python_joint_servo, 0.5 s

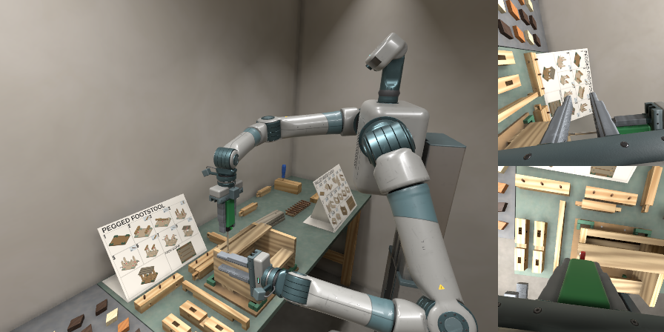R joints 85 -11 -97 71 87 -83 103, 556 204 296, 0 -1 -100, -34 -94 1, 42. L joints -26 27 12 119 85 -19 34, 514 358 261, 94 -32 -11, 10 -4 99, 34. Torso joints 928. Base. Camera 223 1070 823, 27 -91 -31, -96 -28 1
right.servo_j([1.482, -0.200, -1.700, 1.245, 1.518, -1.445, 1.803])
right.gripper.move(0.042)
left.servo_j([-0.460, 0.478, 0.214, 2.076, 1.483, -0.329, 0.596])
left.gripper.move(0.034)
torso.move(0.928)
base.move(0.000, 0.000, 0.000)

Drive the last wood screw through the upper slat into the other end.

right.servo_j([1.465, -0.205, -1.710, 1.229, 1.511, -1.436, 1.803])
right.gripper.move(0.032)
left.servo_j([-0.457, 0.479, 0.213, 2.074, 1.480, -0.330, 0.601])
